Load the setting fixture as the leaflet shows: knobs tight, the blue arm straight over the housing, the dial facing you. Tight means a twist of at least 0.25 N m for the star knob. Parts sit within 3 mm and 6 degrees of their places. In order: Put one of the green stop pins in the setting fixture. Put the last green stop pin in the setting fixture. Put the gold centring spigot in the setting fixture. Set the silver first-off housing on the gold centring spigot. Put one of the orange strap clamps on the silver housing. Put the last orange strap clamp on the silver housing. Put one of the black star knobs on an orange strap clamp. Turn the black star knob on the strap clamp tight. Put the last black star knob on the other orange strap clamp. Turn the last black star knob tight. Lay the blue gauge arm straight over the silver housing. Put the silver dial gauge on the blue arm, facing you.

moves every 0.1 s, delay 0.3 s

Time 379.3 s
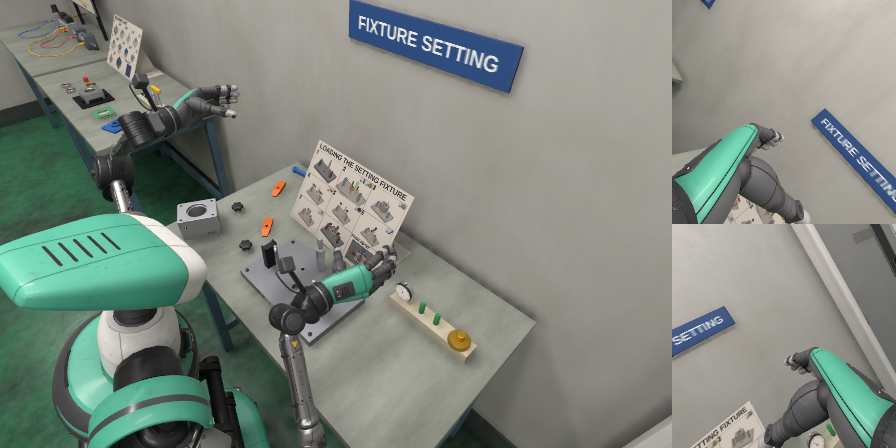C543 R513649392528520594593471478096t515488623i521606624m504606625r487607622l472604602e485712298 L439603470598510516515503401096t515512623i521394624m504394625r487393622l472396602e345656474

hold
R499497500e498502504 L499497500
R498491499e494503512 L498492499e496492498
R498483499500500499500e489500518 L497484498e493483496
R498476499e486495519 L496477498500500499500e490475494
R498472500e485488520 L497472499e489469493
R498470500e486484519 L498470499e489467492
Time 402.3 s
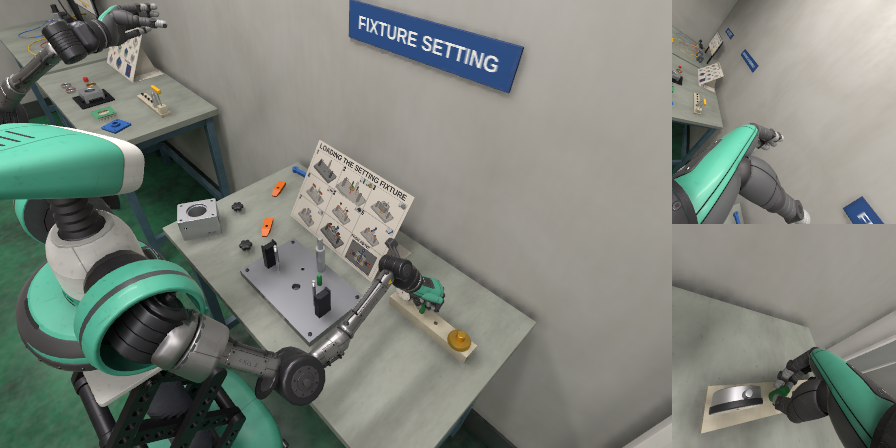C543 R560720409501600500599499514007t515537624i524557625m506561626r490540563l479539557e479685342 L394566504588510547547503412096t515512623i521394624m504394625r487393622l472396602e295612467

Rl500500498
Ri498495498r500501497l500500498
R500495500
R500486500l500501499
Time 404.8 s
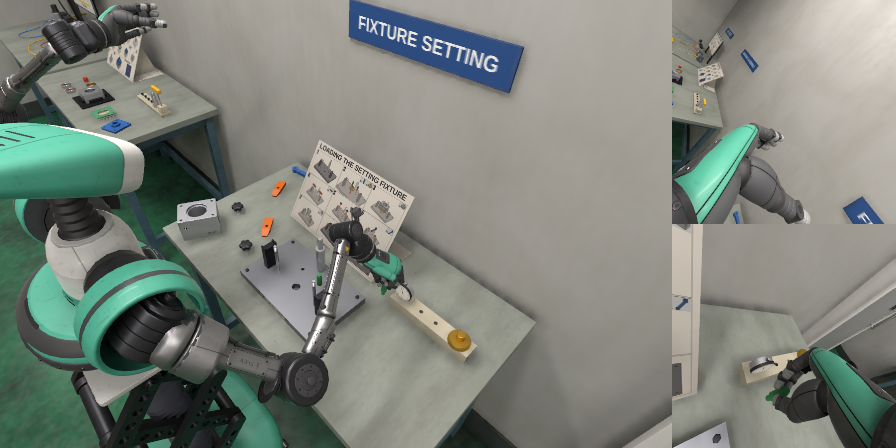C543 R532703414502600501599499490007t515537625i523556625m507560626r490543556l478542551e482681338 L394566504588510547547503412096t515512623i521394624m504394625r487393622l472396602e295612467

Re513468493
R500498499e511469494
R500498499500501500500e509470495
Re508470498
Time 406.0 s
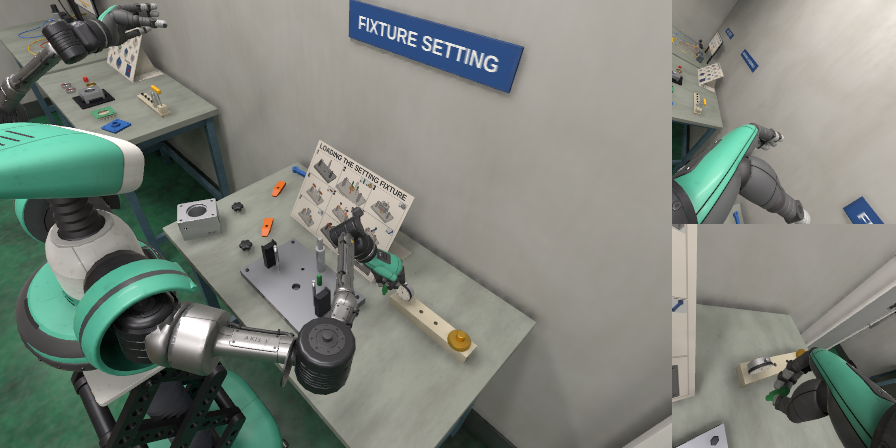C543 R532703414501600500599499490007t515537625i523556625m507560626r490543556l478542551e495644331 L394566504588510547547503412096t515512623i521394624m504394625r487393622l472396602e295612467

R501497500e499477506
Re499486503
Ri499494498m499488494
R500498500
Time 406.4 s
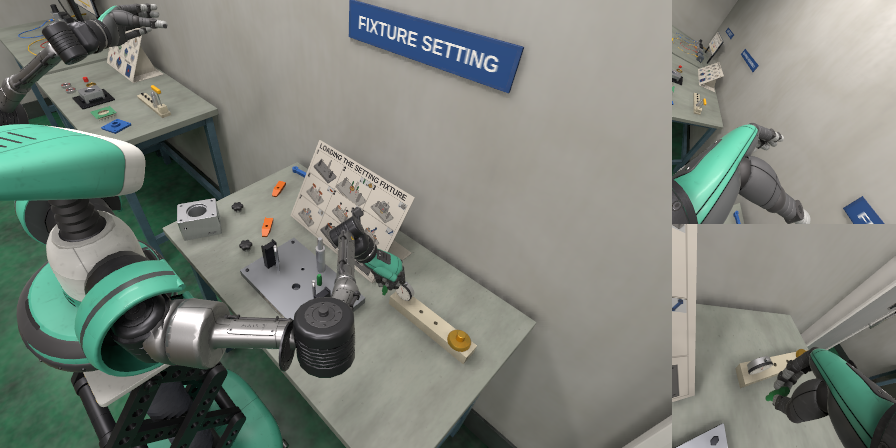C543 R532703414501600500599499490007t515537625i523556625m507560626r490543556l478542551e495633334 L394566504588511547547503412096t515512623i521394624m504394625r487393622l472396602e295612467

hold
hold
R486501502500504500500
R471501506500508500500
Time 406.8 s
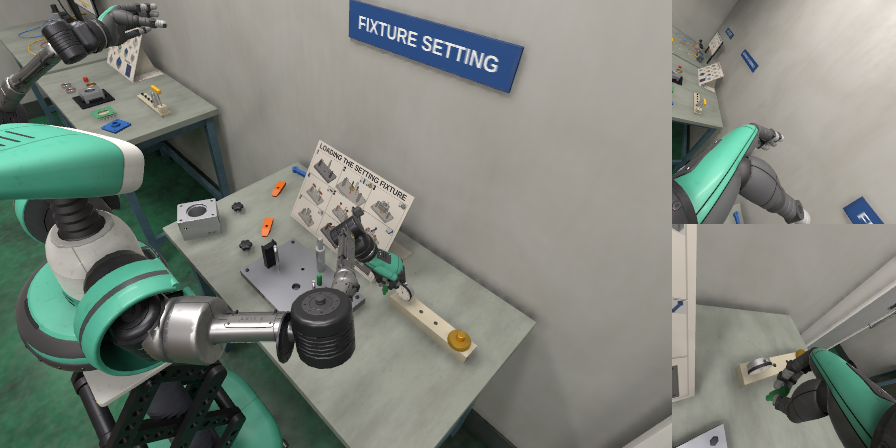C543 R532702413501600500599499490006t515537625i524556625m507560625r490543556l478542551e495630335 L394566504588510547547503412096t515512623i521394624m504394625r487393622l472396602e295612467

R456501510500512500500
R450500513500516501500e500497529
R446500517500518501500e498496539
R445499521500519500500
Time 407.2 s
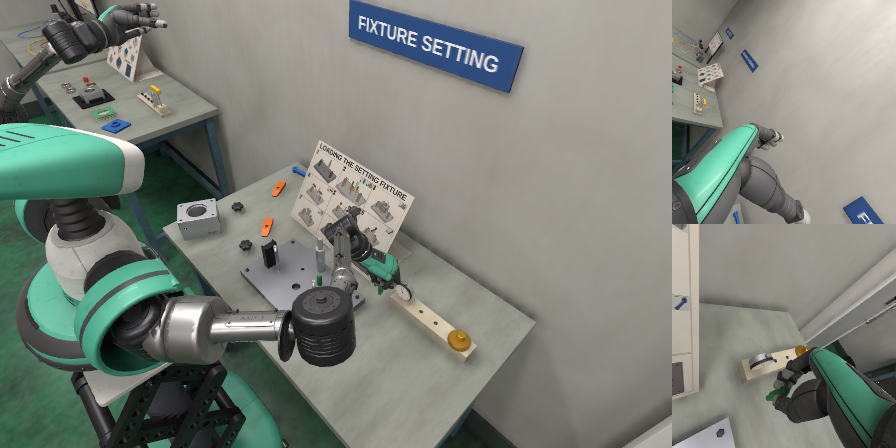C543 R525703415501600501598499483006t515537625i524556625m507560625r490543556l478542551e495630338 L394566504588510547547503412096t515512623i521394624m504394625r487393622l472396602e295612467

R447499526499519500500
R449499530499518501500
R454500536500518501500e484505555
R457502539500517501500e477499558
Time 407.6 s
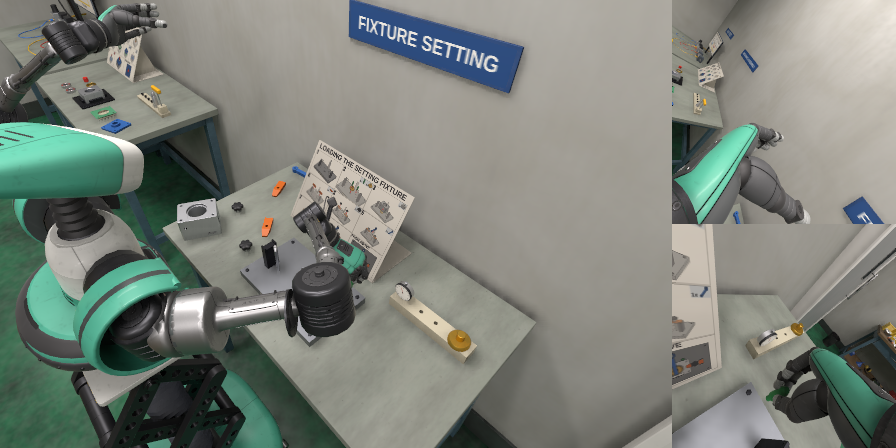C543 R507703421501600501593500462006t515537625i524556625m507560625r490543556l478542551e494629350 L394566504588510547547503412096t515512623i521394624m504394625r487393622l472396602e295611467

R460506541500516500500e470495559
R462510540500514500500e467500554
R467520535501511500500e470513544
R474528527501509500500e474522534
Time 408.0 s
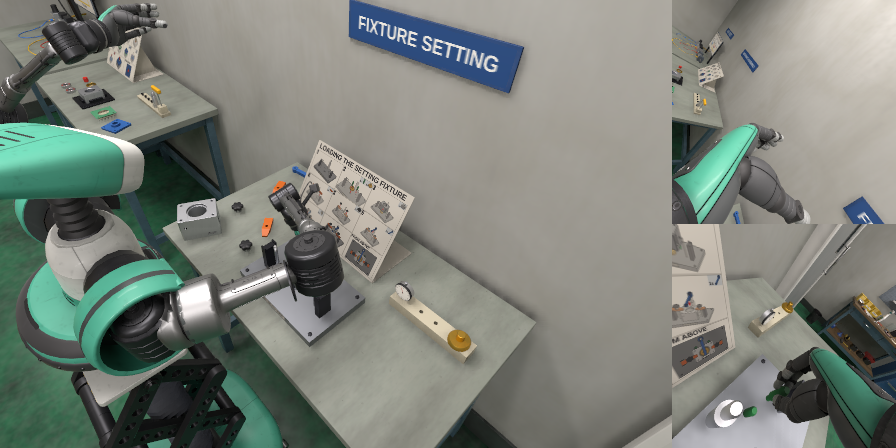C543 R488703434501600500580500440006t515537625i524556625m507560625r490543556l478542551e488631372 L394566504588511547547503412096t515512623i521394624m504394625r487393622l472396602e295612467

R485531516e482521522
R494527507
R499517501
hold
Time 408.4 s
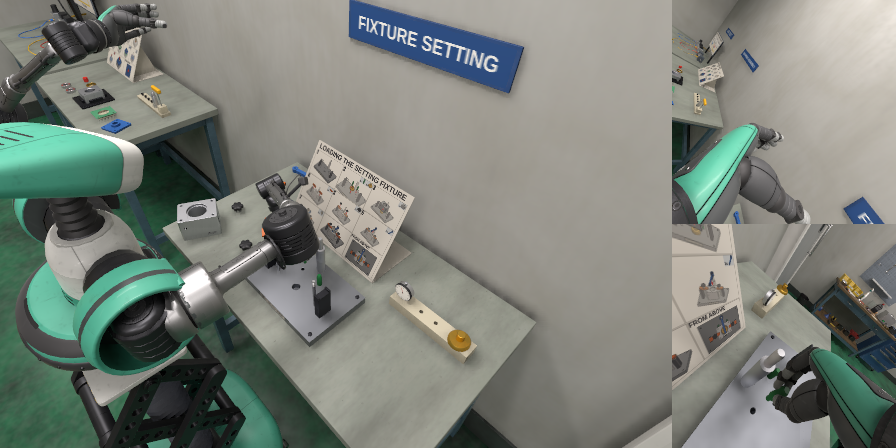C543 R474712449501600500568499427006t515537625i524556625m507560625r490543556l478542551e474636392 L394566505588511547547503412096t515512623i521394624m504394625r487393622l472396602e295611467

hold
R500499500
hold
R501500500
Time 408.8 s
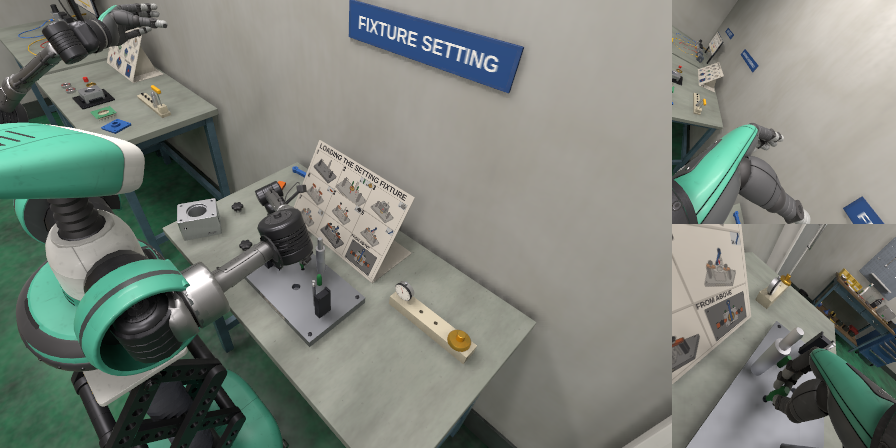C543 R473718450501600501568500427006t515537625i524556625m507560625r490543556l478542551e474639393 L394566504588511547547503412096t515512623i521394624m504394625r487393622l472396602e295612467

R501502500
R501503500
R500503500500500501500
R500502500
R500502500
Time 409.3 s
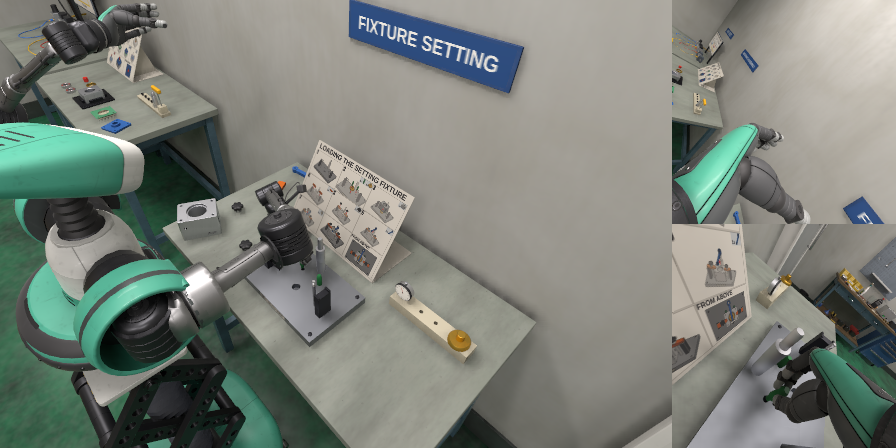C543 R473718450501600501568500427006t515537625i524556625m507560625r490543556l478542551e474639393 L394566504588510547547503412096t515512623i521394624m504394625r487393622l472396602e295612467

R500502500
R500502500
R500502500
R500502500
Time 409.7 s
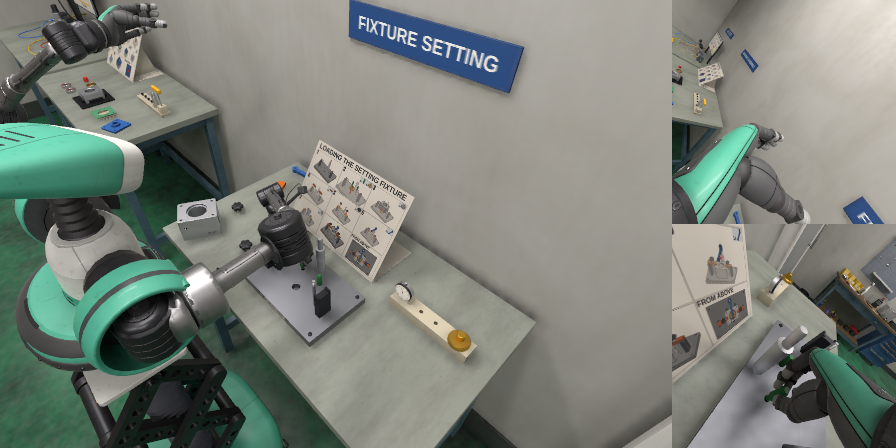C543 R473720451500600501568501427006t515537625i524556625m507560625r490543556l478542551e474640393 L394566504588510547547503412096t515512623i521394624m504394625r487393622l472396602e295612467

R500503500
R500505500
R500506500
R500506500
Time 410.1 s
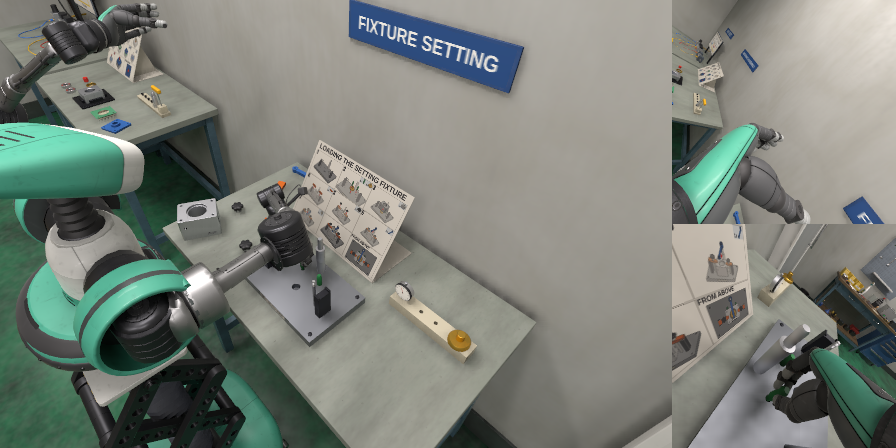C543 R473721451500600501568501427006t515537625i524556625m507560625r490543556l478542551e473641394 L394566504588510547547503412096t515512623i521394624m504394625r487393622l472396602e295612467

R500505500
R500505499
R500506499
hold
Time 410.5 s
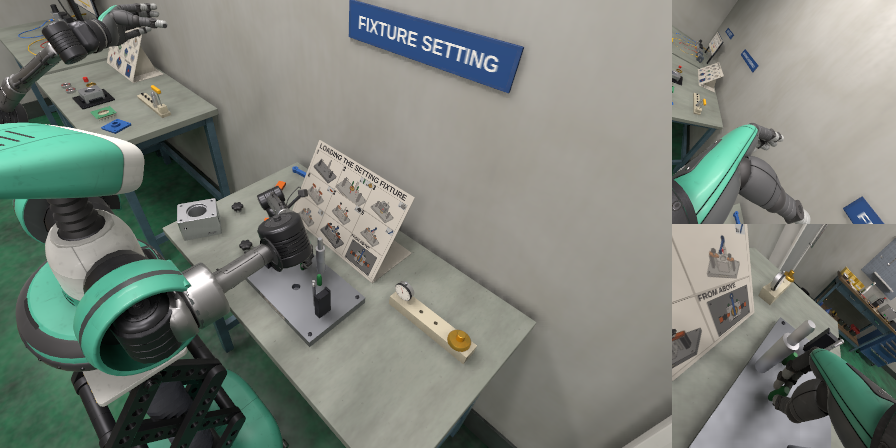C543 R473723451500600501568501427006t515537625i524556625m507560625r490543556l478542551e473642394 L394566504588510547547503412096t515512623i521394624m504394625r487393622l472396602e295612467

R500500500
hold
hold
hold
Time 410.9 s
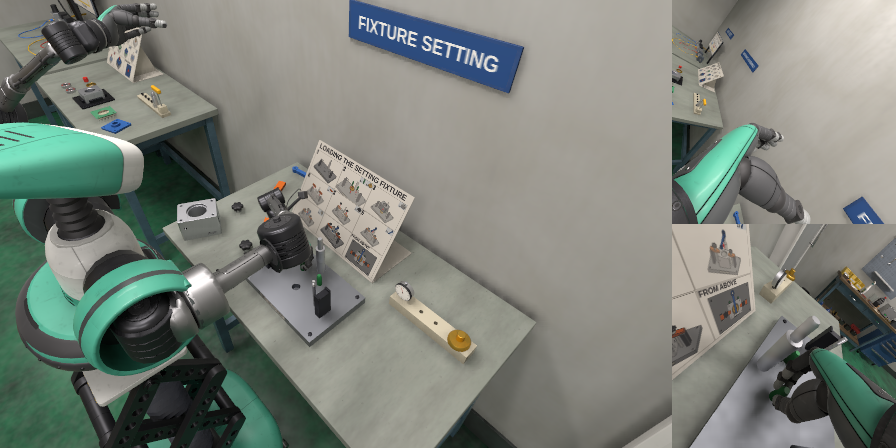C543 R473725451500600501568501427006t515536625i524556625m507559625r490543556l478542551e473643394 L394566504588510547547503412096t515512623i521394624m504394625r487393622l472396602e295612467

hold
hold
Rt501516494i499495498
Rt500508498i499498500m499494498
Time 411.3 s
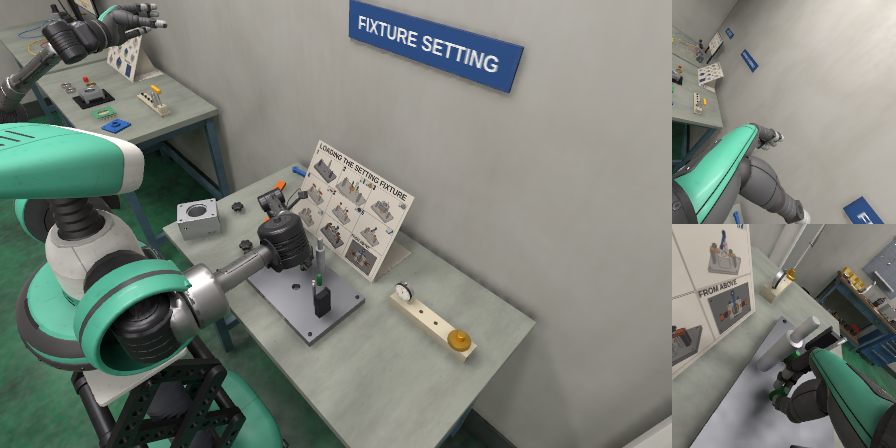C543 R473724451500600501568501427006t515536625i524556625m507559625r490543556l478542551e473643394 L394566504588510547547503412096t515512623i521394624m504394625r487393622l472396602e295612467

Rt499500500i500501500m500500501
R500500499t500499500m500501500
Rt500499500i500502500m501502500
Rt500499500i500502500m500502499
Rt500498500i500503500m500503500
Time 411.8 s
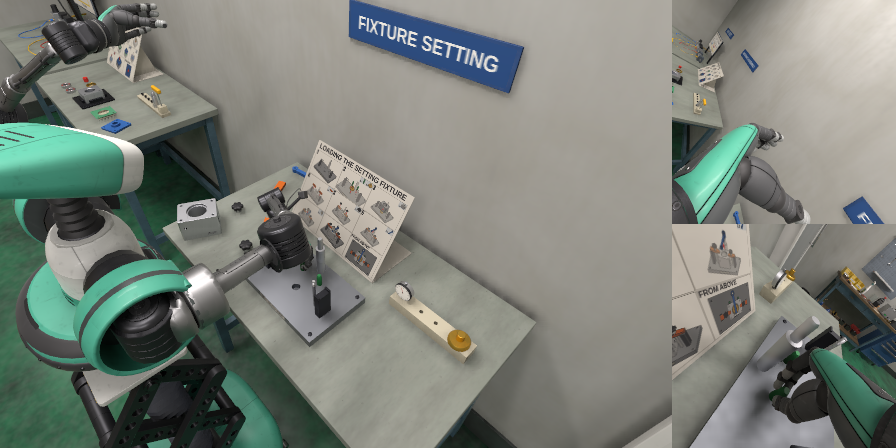C543 R473724451500600501568501427008t515535625i524556625m506560625r490543556l478542551e473643394 L394566504588510547547503412096t515512623i521394624m504394625r487393622l472396602e295612467

Rt500493499i500507500m500506500r500498503l500499501
Rm500504500r500498506l501498505
Rt500496499m500501500r500499505l500499504
Rt500499500r500500503l500499503
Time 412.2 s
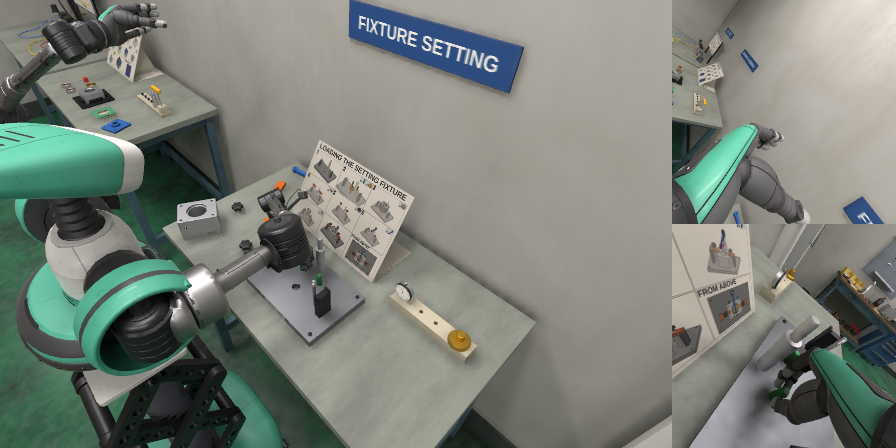C543 R473725450500600501568501427013t515533625i524559625m507563625r490543556l478542551e473643394 L394566504588510547547503412096t515512623i521394624m504394625r487393622l472396602e295612467

Rr500500502l500500502
Rt500501500r500500502
Rr500500502l501500502
Rr500500502
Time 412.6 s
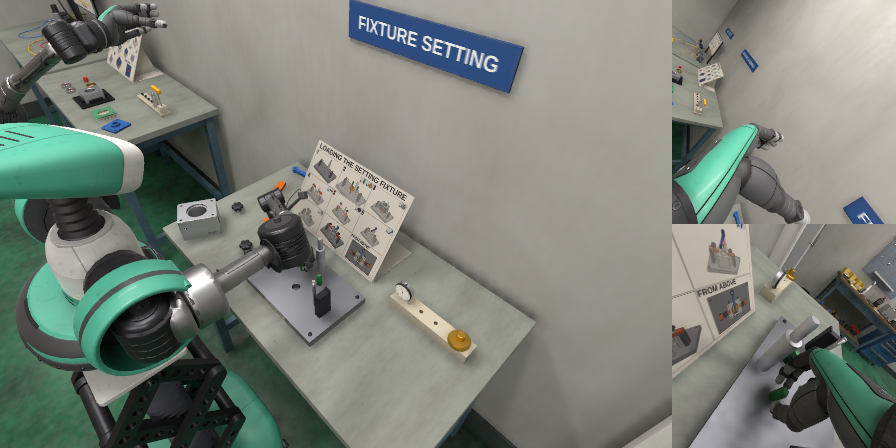C543 R473725450500600501568501427023t515527624i524565625m507566625r490541562l478540556e473643394 L394566504588510547547503412096t515512623i521394624m504394625r487393622l472396602e295612467

Rr500500502l500500502
R500497500r500500502l500500502
R500489500
R501477500
R502464498
R506455495
R513451490501499498500e514471483
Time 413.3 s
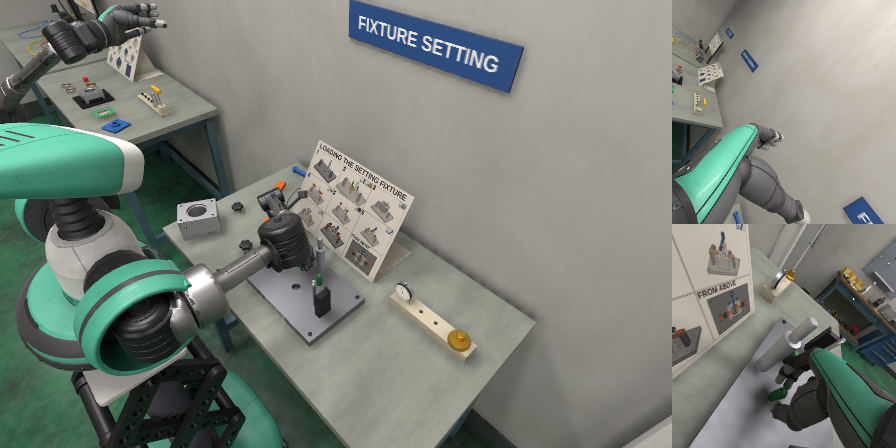C543 R473723450500600501568501427023t515528624i524565625m507566625r490541566l479540559e473642394 L394566504588510547547503412096t515512623i521394624m504394625r487393622l472396602e295612467

R523453484502498497500t500496500i500504500m500504500e517469477
R532460478503497496500t500494500i500507500m500507500e519464469
R540470473504496495500t500494500e519465461
R545481469505495494500e520474456
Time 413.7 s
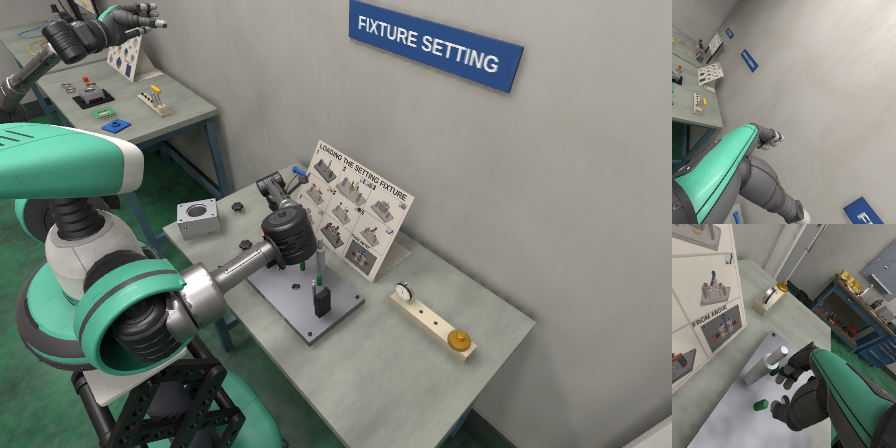C543 R476707449501600502569500427023t515528624i524565625m507566625r490541566l479540559e477633389 L394566504588510547547503412096t515512623i521394624m504394625r487393622l472396602e295612467

R547491467506495494500e520485453
R548497466507495494500e520496450
R548501466507494494500e518502448
R548506466507494493500e515506447
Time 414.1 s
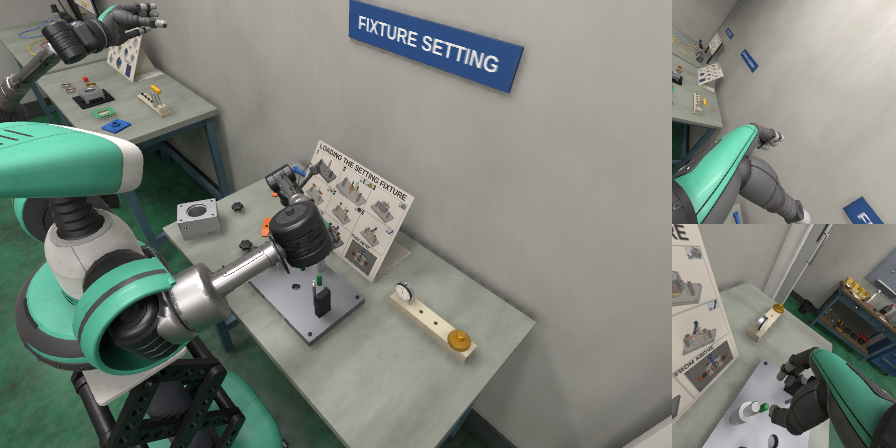C543 R491694439508599508573500431036t515522624i524572625m507572625r490541566l479540559e485620374 L394566504588510547547503412096t515512623i521394624m504394625r487393622l472396602e295612467

R548506466508494493500
R548508466508494493500e508513445
R548509466508493493500e505522442
R548509466508493493500
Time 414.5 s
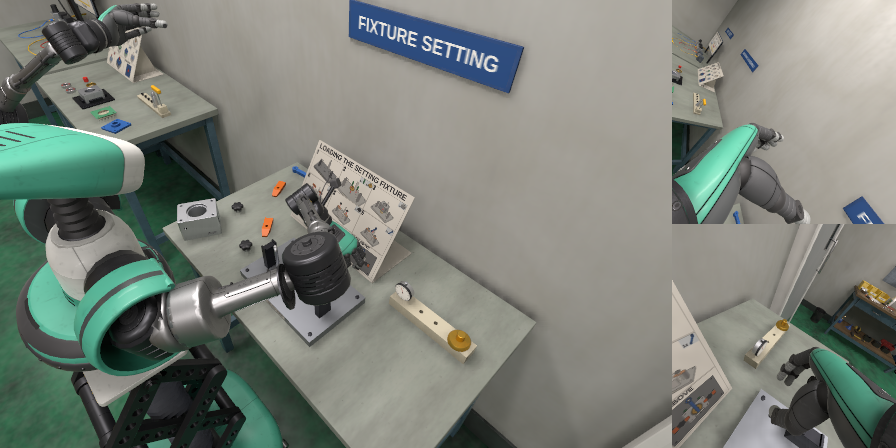C543 R512694424516597520579500438036t515521624i524572625m507572625r490541566l479540559e493621348 L394566504588510547547503412096t515512623i521394624m504394625r487393622l472396602e295612467

R548509466509494494500
R548508466510494494500e492521450 Le500498500
R548509465509494494500
R548508465509494494500
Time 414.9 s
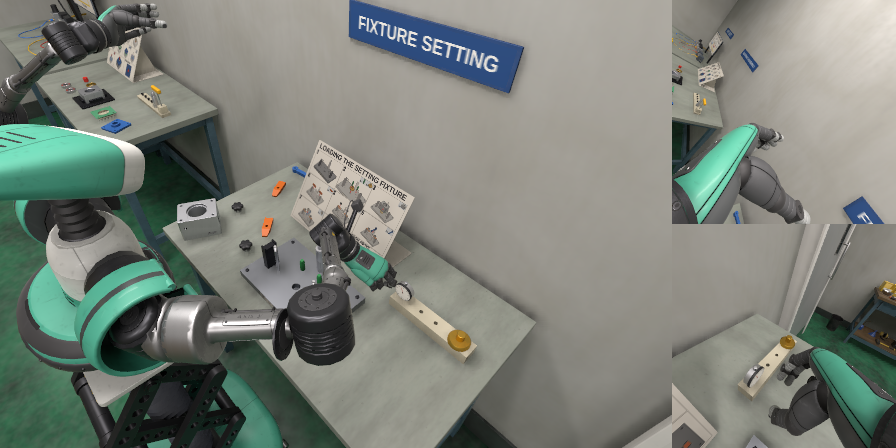C543 R532698411521592533584500446036t515521624i524572625m507572625r490541566l479540559e493629326 L394566504588511547547503412096t515512623i521394624m504394625r487393622l472396602e295612467

R549508466509494495500
R549508466508495496500
R549508467508496496500
R546508469507496496500
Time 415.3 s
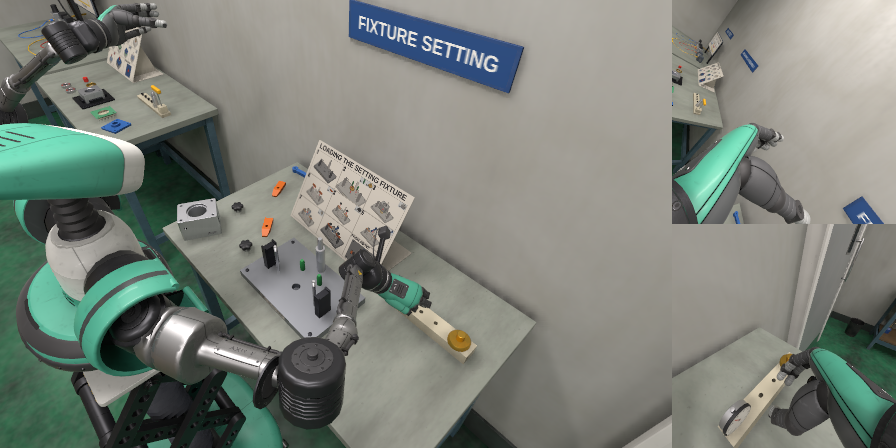C543 R548700400524586544588500452036t515521624i524572625m507573625r490541566l479540559e490635313 L394566504588510547547503412096t515512623i521394624m504394625r487393622l472396602e295612467

R542508472506496497500e498502496
R534507477505498497500e501500502
R525506484504499498500
R514504492
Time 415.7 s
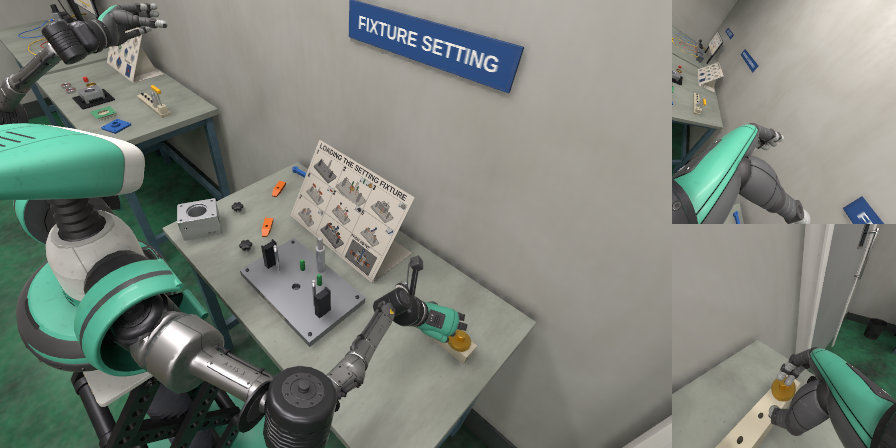C543 R567704387525580555591500459036t515521624i524572625m507573625r490541566l479540559e486638305 L394566504588510547547503412096t515512623i521394624m504394625r487393622l472396602e295612467

hold
hold
R500499500
hold
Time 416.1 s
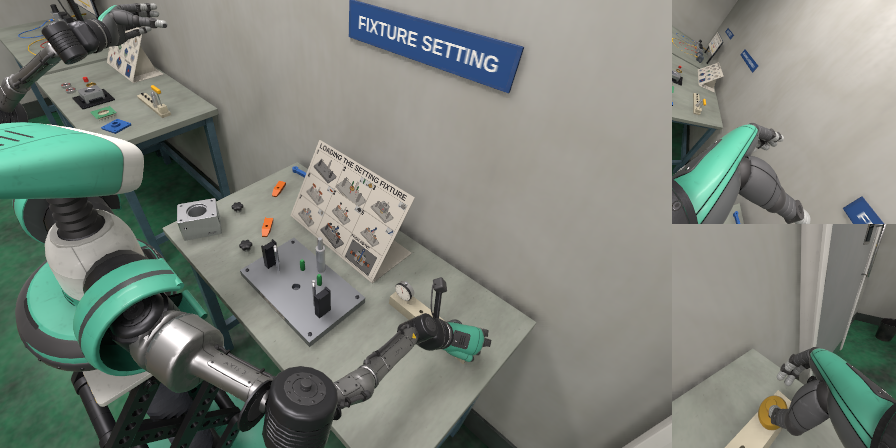C543 R578706380525577559592500461036t515521624i524572625m507573625r490541566l479540559e487639306 L394566504588510547547503412096t515512623i521394624m504394625r487393622l472396602e295612467

R500506502
R501516506500501500500
R502524510500502500500
R503527511
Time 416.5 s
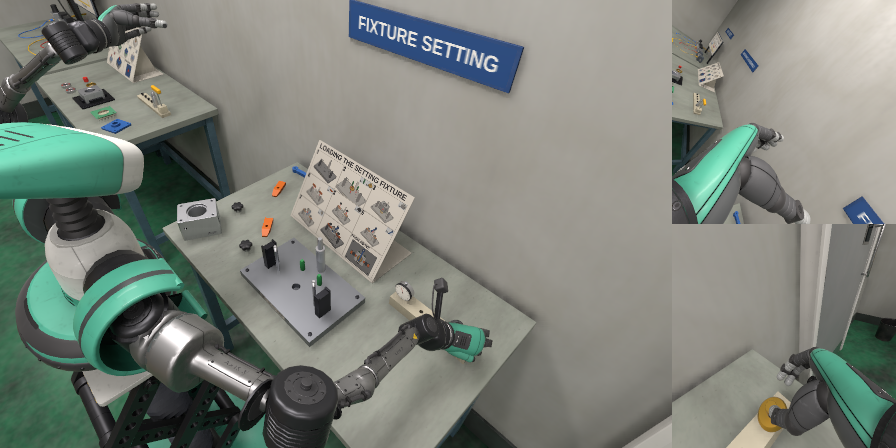C543 R578707380526576559592500461036t515521624i524572625m507573625r490541566l479540559e487639307 L394566504588510547547503412096t515512623i521394624m504394625r487393622l472396602e295612467

R503526510
R502522508500501500500
R502516505
R501510503
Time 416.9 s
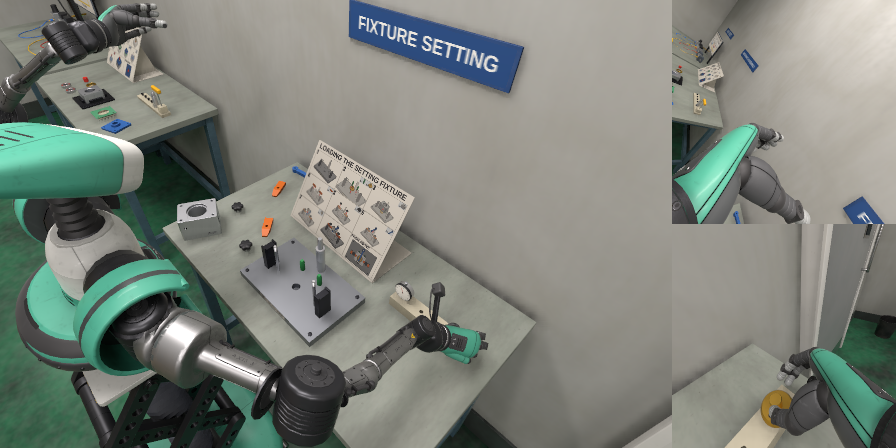C543 R579717384526576559591500459036t515521624i524572625m507573625r490541566l479540559e490642314 L394566504588511547547503412096t515512623i521394624m504394625r487393622l472396602e295612467

R501505502
R500502502
R500502501
hold
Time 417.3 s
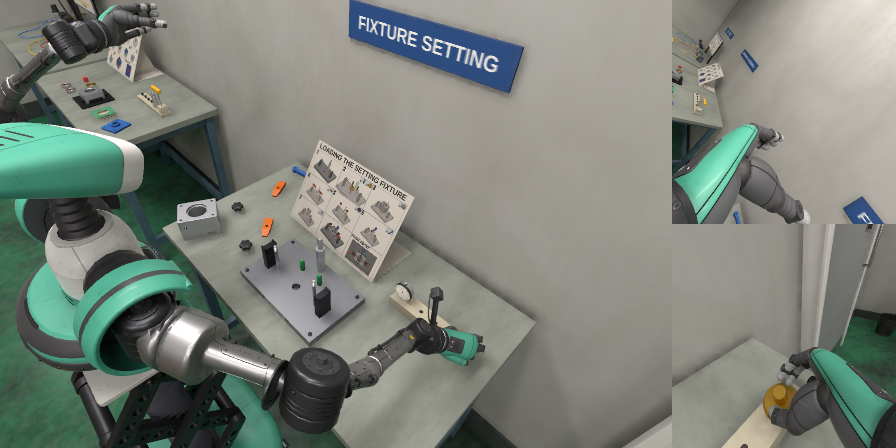C543 R580722386527576559591500459036t515521624i524572625m507572625r490541566l479540559e491644317 L394566504588511547547503412096t515512623i521394624m504394625r487393622l472396602e295612467

hold
Rt500501500m499500501
Rt500505500i500495500m499496500
hold
Rt500504500i500495500m500495500
Rt500504500i500495500m500496500
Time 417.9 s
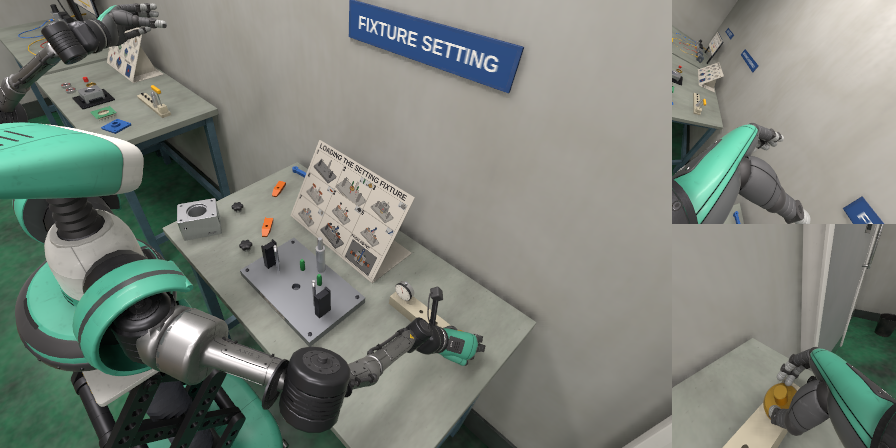C543 R580722386527576559591499458035t515522624i524572625m507572625r490541566l479540559e491644317 L394566504588510547547503412096t515512623i521394624m504394625r487393622l472396602e295612467

Ri500495500m500496500
Rt500503500i500495500m500496500
Rt500499500i500495500m500496500
Ri500495500m499496500
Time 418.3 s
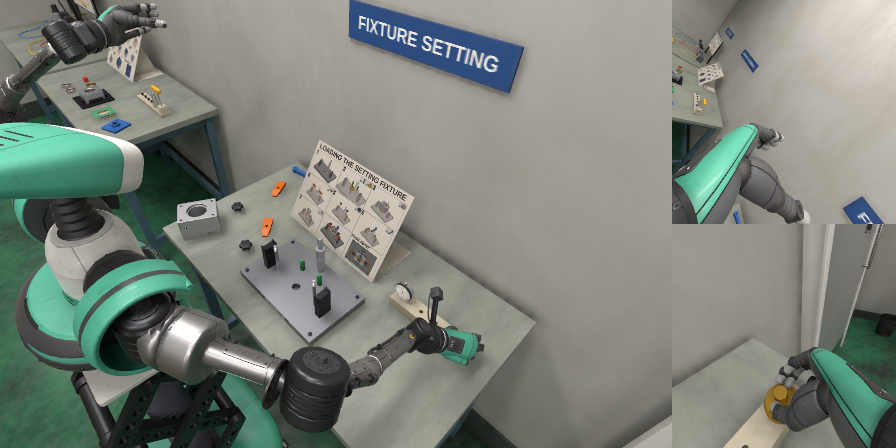C543 R580722386527576559591499458024t515527624i524565625m507568625r490541566l479540559e491644317 L394566504588510547547503412096t515512623i521394624m504394625r487393622l472396602e295612467

Ri499495500m499496500
Ri499500500m499496500
Rm500496500
Rm500496500
